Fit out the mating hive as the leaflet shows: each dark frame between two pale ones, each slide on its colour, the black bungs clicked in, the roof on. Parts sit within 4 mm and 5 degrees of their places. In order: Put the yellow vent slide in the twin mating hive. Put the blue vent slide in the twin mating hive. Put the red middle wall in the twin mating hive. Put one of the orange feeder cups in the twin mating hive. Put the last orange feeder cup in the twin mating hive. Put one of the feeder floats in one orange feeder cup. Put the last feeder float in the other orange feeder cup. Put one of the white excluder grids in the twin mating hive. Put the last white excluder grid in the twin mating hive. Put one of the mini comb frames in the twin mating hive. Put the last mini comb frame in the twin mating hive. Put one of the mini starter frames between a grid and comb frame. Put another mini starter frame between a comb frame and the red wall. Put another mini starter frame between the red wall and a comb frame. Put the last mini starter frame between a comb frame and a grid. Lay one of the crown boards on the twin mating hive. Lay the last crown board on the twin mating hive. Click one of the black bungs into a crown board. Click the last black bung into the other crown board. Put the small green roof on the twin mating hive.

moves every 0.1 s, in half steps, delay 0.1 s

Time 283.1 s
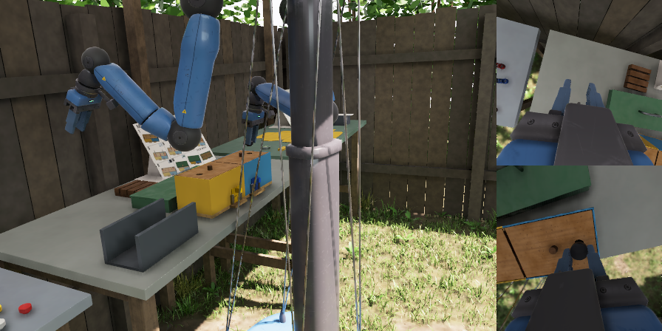C514 R495581653482598511551500586031e561546593 L364543551451585521539500592032e450548532

R497518500
R497536500500498497500
R499536498
R499526498
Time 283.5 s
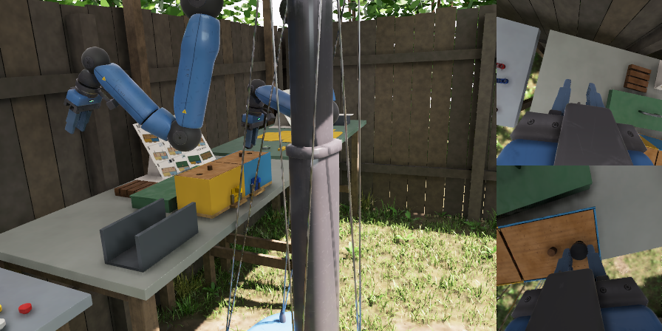C514 R495585653482598511551500586031e562546593 L364543551451585521539500592032e451548532

R500520500
R502516499
R505518496497500497500
R509522492495500494500
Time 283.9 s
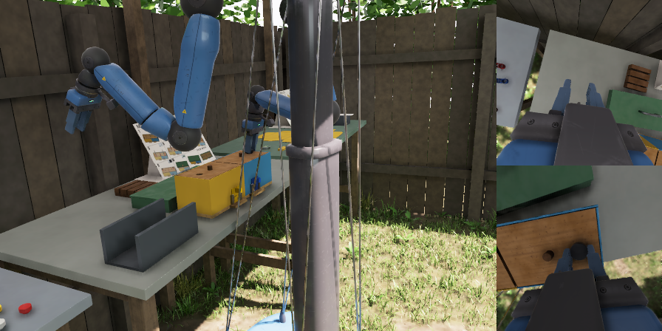C514 R495590652483598511551500586031e562546593 L364543551451585521539500592032e451548532

R517534489492500491500
R521544485490500488500
R523544483488500486500
R520540486
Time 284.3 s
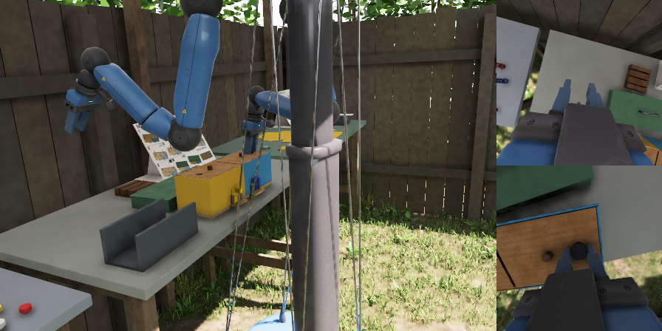C514 R495591652484598510551500586032e562546593 L364544550451585521539500592032e451548532

R512530490495500494500
R506522495499500498500
R502514499500500500500
R497510503501500502500
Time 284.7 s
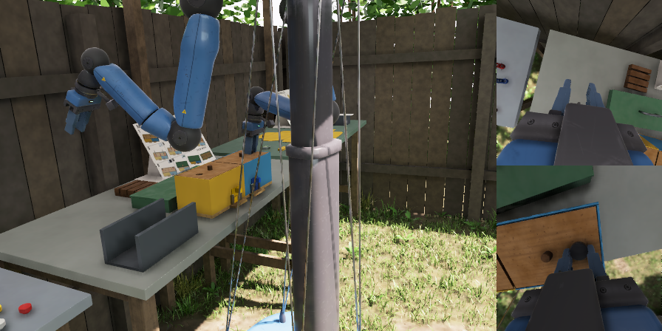C514 R495591652484598510551500586032e562546593 L364544550451585521539500592032e451548532

R495508504503500503500
hold
hold
R497500503
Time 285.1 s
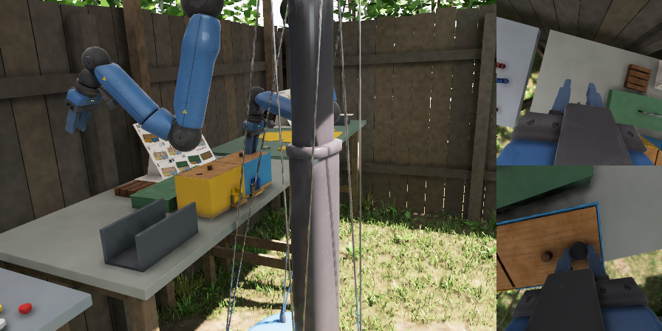C514 R495591652484598510551500586032e562546593 L364543550451585521539500592032e451548532

R497494503
R497494503
hold
hold
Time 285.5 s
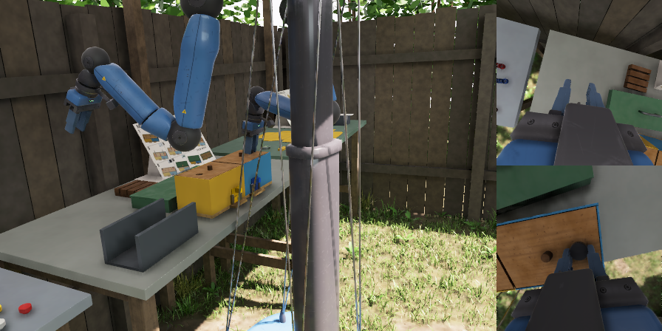C514 R495591652484598510551500586032e562546593 L364543551451585521539500592032e450548532

hold
hold
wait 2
R496502501500500503500
R494506502
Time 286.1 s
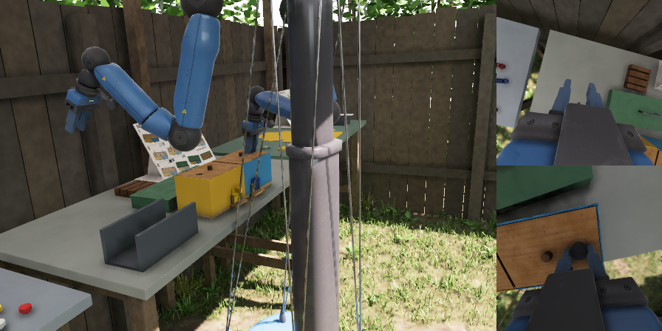C514 R495591652483598510551499586032e562546593 L364543551451585521539500592032e450548532

R495504504500500503500
hold
hold
hold
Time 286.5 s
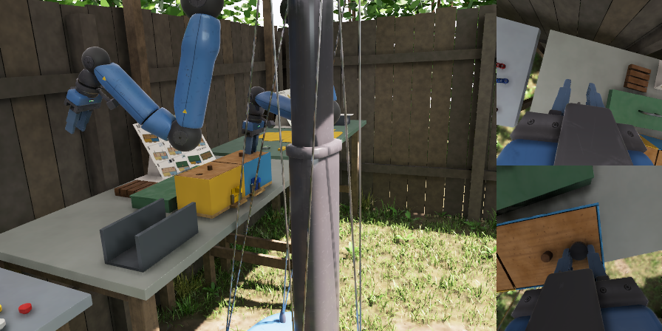C514 R495591652483598510551500586032e562546593 L364543550451585521539500592032e451548532

R495504504500500503514
hold
hold
hold
hold
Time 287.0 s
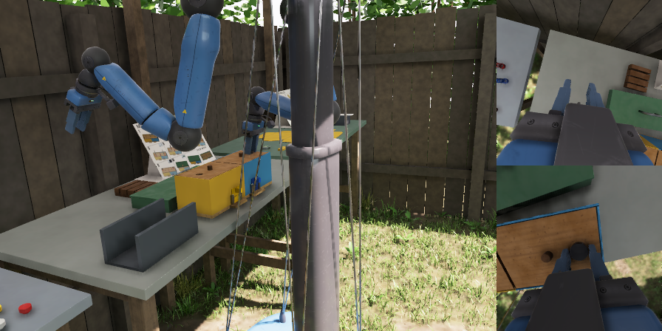C514 R494591652482598510551500586044e562546593 L364543550451585521539500592032e451548532

hold
hold
hold
R500484506
R500466516500500500519
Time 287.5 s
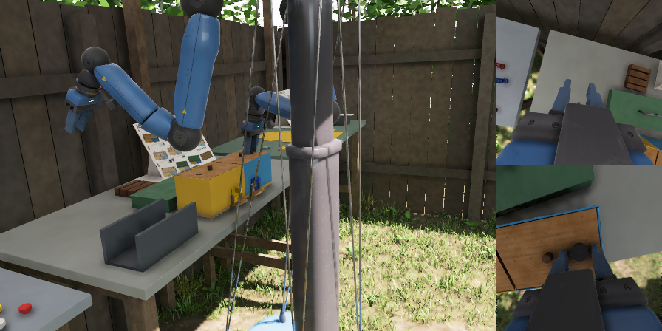C514 R494591653482598510551501586046e562546592 L364543550451585521539500592032e450548532

R503462544
R511466572
R522472591500504500500
R531480599500508500500
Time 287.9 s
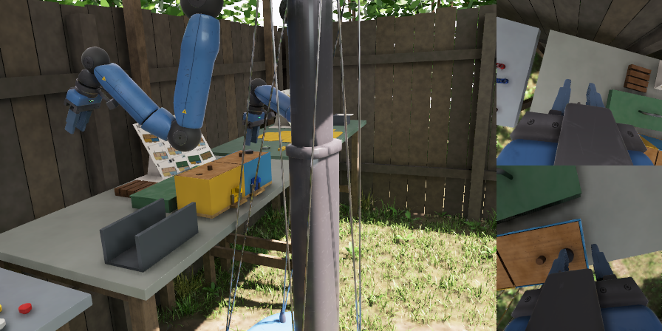C514 R496583664482598510551501586050e554548596 L364543551451585521539500592032e450548532

R540488600500512500500
R545492600502516499500
R549494598502518499500
R549494592500518500500
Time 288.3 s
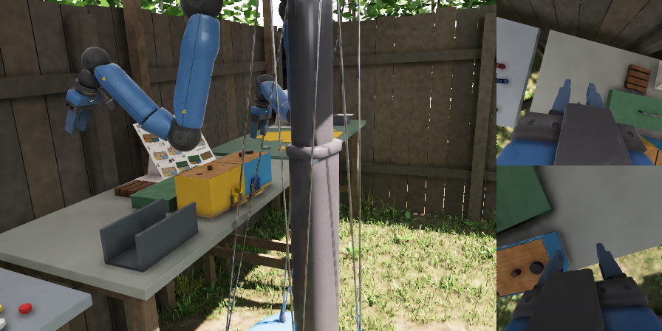C514 R505580686482598512560501580064e543550607 L364543551451585521539500592032e450548532

R543496576500514500500
R531498555502512499500
R516498528
hold
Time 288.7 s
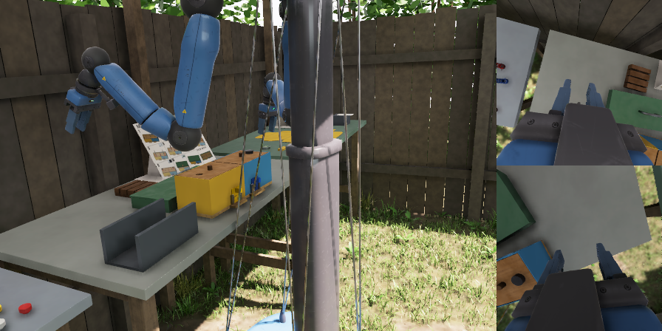C514 R514580701483598514567501574064e540550619 L364543551451585521539500592032e450548532

R500500500
hold
R500500500
B499497504
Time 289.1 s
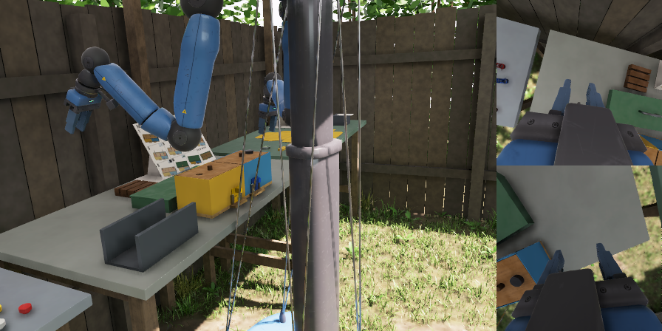C514 R514579701484598514568501574064e540550620 L364543550451585521539500592032e451548532

B498491511
B497484519
B496478525
B495473532
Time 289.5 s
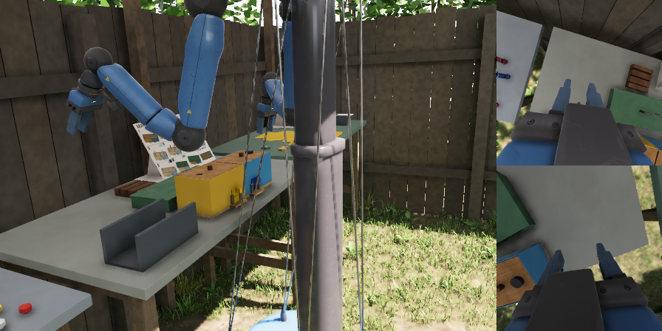C514 R511579703484598514564500576064e541550623 L368544547451585519535500594032e454548532

B495468539
B495463545
B494458550
B493454555
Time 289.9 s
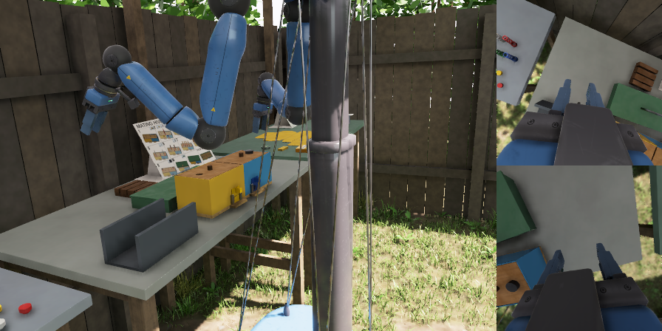C514 R505579711482598511554501584064e544550634 L382543538448585513523500597032e468548534

B493452558
B493450561
B493448562
B493447564
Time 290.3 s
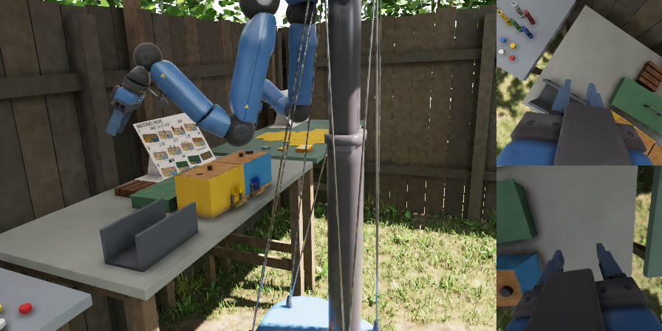C514 R494579721480598508538501592064e545550651 L404543528447585503505500600032e489548540

B493447564
B493448563
B493450560
B493452558
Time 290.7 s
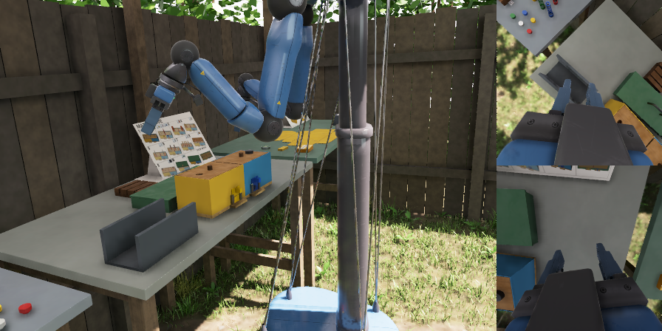C514 R479579729479598504520501598064e544550670 L429543522447585493486500599032e510548550

B494455555
B494459550
B494463545
B495467539
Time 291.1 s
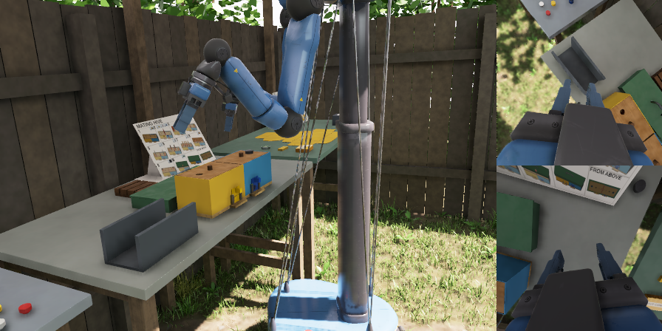C514 R467580733479598500503501600064e539550686 L451543521449585484470500595032e527548562

B496473533
B496479526
B497485519
B498490512
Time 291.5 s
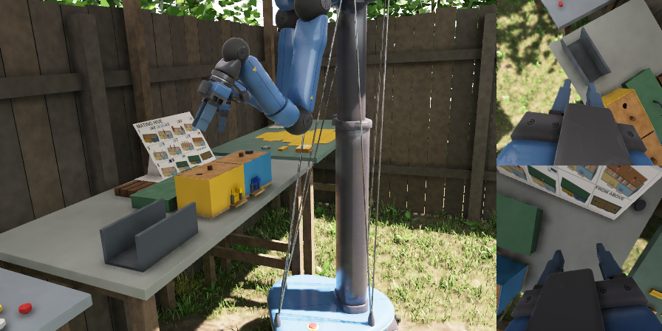C514 R459580735479598498494501600064e535550696 L463543522451585479461500592032e536548571

hold
hold
hold
R499504498 L500506497
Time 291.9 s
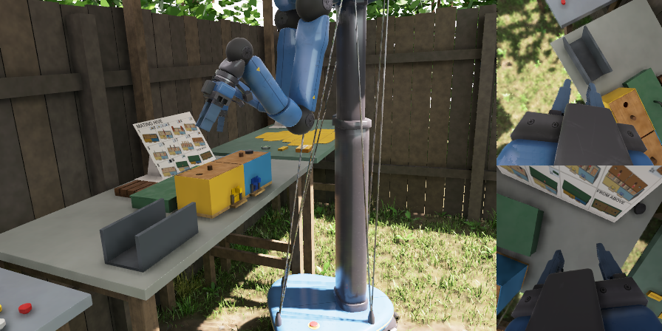C514 R458580735479598498492501600064e534550698 L465543522451585479460500591032e537548573

R500520500e500518500 L500518500e501518502
R501534502e500536500 L500532503e500536500
R501540502e500544500 L500540503e499544498
R498534501e498540501 L500534500e497540497
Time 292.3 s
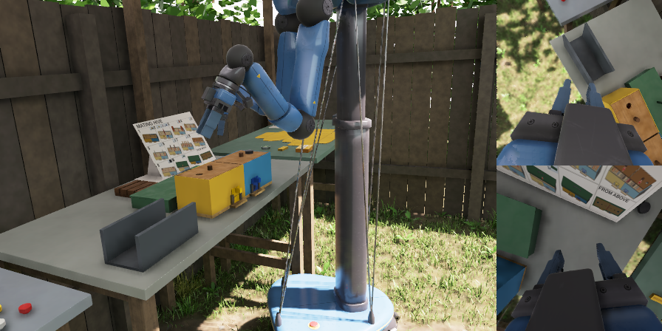C514 R458585734479598498492501600064e535554697 L465549522451585479460500591032e538552573

R500522500e498526501 L500522500e499526498
hold
L502500499
hold
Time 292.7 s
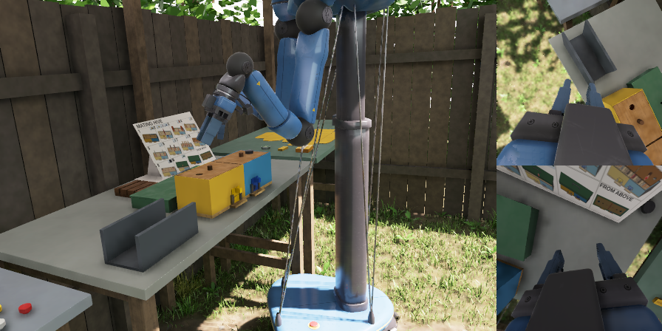C514 R458589734479598498492501600064e535560698 L465553522451585479460500591032e537558573

hold
hold
R495508525
R491516555
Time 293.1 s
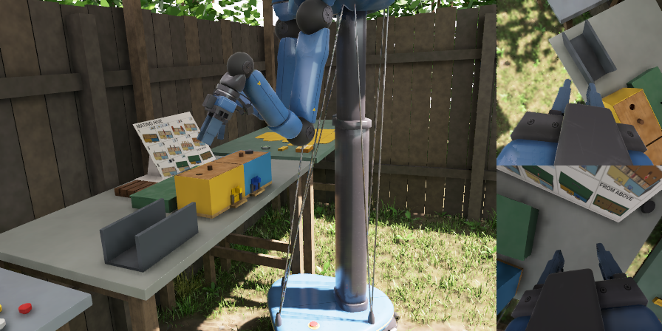C514 R458589735479598498492501600064e535560698 L465553522451585479460500591032e537558573

R492522577500506500500
R494524592500510500500
R495522596500514500500
R493522597502518499500
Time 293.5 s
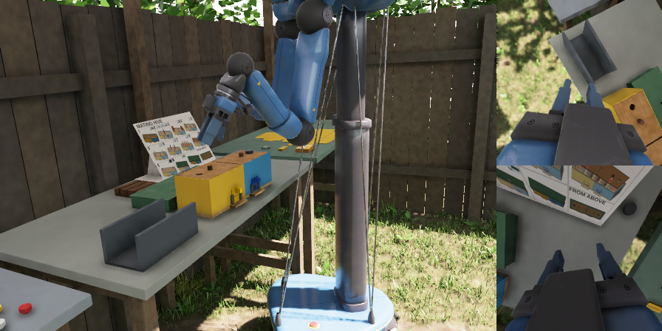C514 R456594753479598498497501600064e529559704 L465553522451585479460500592032e537558573

R489522596503520500500
R482524594503520500500
R470526588502522499500
R458528583502524499500
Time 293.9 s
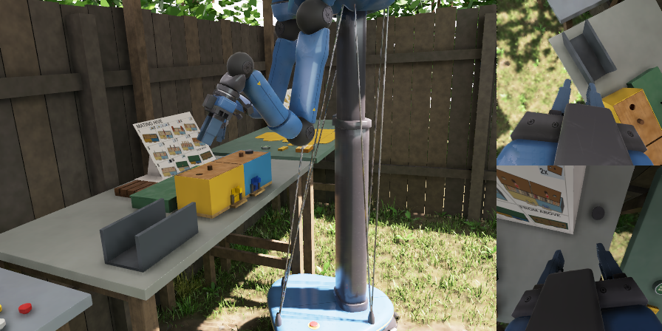C514 R453600774479598502512501599064e521555714 L465553522451585479460500592032e537558573

R444530571503526500500
R436534554501526502500
R443534532500520500500
R459528514502514499500
